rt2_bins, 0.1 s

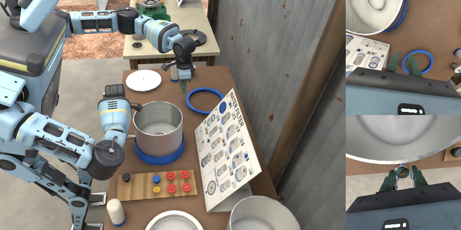R 332 -10 115, 0 0 -100, 15 -99 0, 47. L 607 131 222, 0 1 -100, -5 100 1, 26. Base. Camera 517 -806 962, 3 72 -69, 100 -5 -1

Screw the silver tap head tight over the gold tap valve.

0 128 128 128 128 128 168 147 128 128 128 128 128 128 196 128 128 128
